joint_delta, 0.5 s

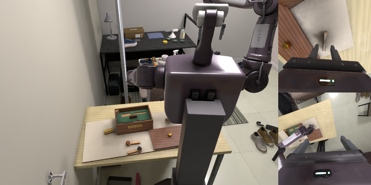R joints 159 8 -139 84 -77 70 141, 476 -123 1457, 0 0 -100, 0 -100 0, 110. L joints 57 22 -95 82 -67 -28 -138, 404 66 879, -1 0 -100, 97 -24 -1, 40. Torso joints 921. Base. Camera -655 174 1878, 80 10 -60, 10 -99 -3

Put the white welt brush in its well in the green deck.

L484491484466540497470500 B500500500
